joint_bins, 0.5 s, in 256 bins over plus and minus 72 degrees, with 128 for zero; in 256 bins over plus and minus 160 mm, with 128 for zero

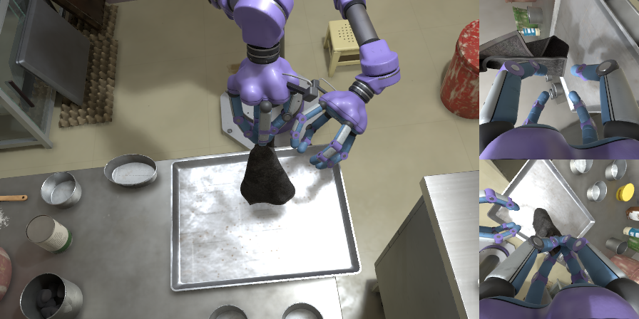R joints 49 -15 76 29 -135 148, 765 -166 324, 34 -13 -93, -15 -98 9, 1, tips 0 -8 179, 9 2 181, 0 13 180, -13 8 178. L joints 23 -10 70 72 -71 -7, 735 -49 137, 47 -79 -39, -75 -13 -65, 70, tips 0 44 179, 44 0 179, 0 -45 179, -45 0 179. Camera 1230 -235 1094, -48 1 -88, 20 97 -10

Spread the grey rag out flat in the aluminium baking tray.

135 129 118 139 118 157 0 128 128 128 128 128 128 128 128 128 128 128 128 128 127 129 126 129 129 91 128 128 128 128 128 128 128 128 128 128 128 128
